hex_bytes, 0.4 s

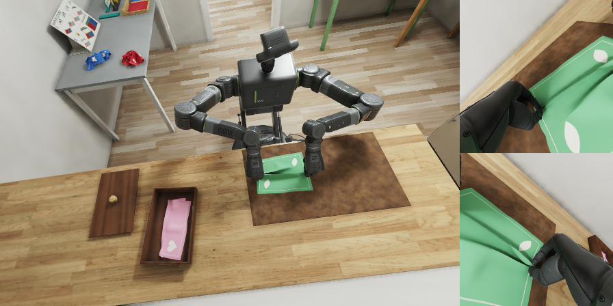R 32 963 413, 0 100 0, 6 0 -100, 0, tips 15 33 124, 18 47 123, 6 45 63, -10 43 56, -22 42 51. L 253 963 425, 0 100 0, -5 0 100, 0, tips 16 -41 122, 17 -54 124, 7 -45 63, -10 -43 56, -22 -42 51. Base. Camera 981, -9 86 49, 99 11 0

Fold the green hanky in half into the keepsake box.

8048007DC7FF81C7FBFFF80080080080080080080080080080080080080080080084E82F75F80782B7FFA1E7EF97281D7E769D81780080685F80182286B80682285E800800800
